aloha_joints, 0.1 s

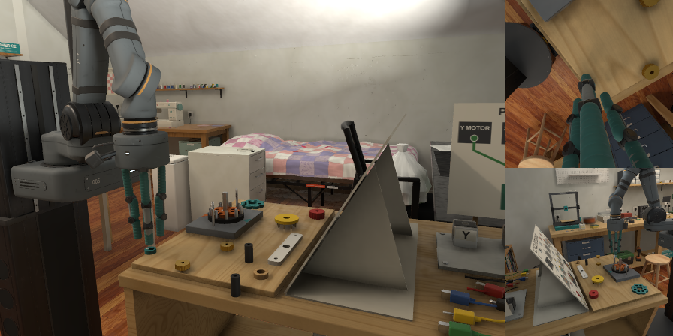R joints 24 -3 8 143 -9 33 -128, 408 -141 54, 0 0 -100, 99 15 0, 35. Torso joints 729. Base. Camera 891 -716 330, -40 90 -20, 92 40 -2
[0.418, -0.055, 0.138, 2.499, -0.148, 0.581, -2.238, 0.27, 0.729, 0.000, 0.000, 0.000]

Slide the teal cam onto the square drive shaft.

[0.417, -0.053, 0.147, 2.500, -0.149, 0.570, -2.232, 0.27, 0.729, 0.000, 0.000, 0.000]
